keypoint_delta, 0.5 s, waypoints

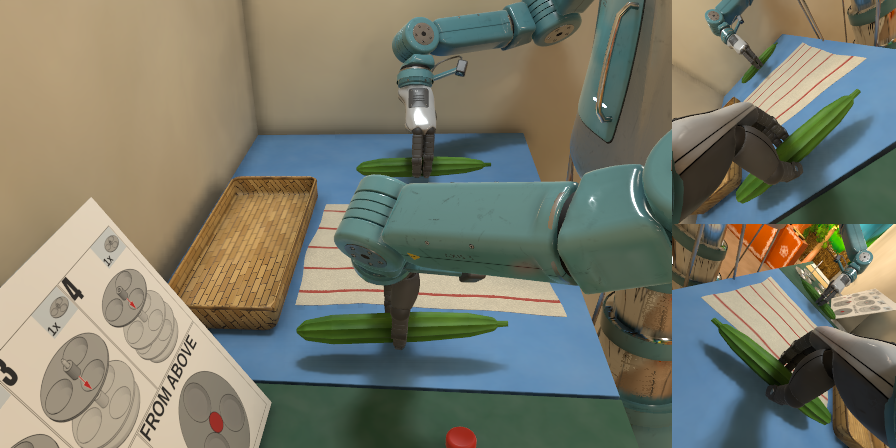R 131 471 1044, 0 100 1, -11 1 -99, 30, tips 15 23 124, 21 68 125, 4 69 125. L 49 475 600, 0 100 -1, -9 0 -100, 32, tips 15 -21 124, 21 -68 125, 4 -69 125. Base. Camera 528, -3 49 87, 100 6 0

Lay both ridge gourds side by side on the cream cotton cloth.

R490479501514501479487500518t501514497i500491498m500496499 L541488588525499509484502473t501485496i500511497m500504499 B500500500
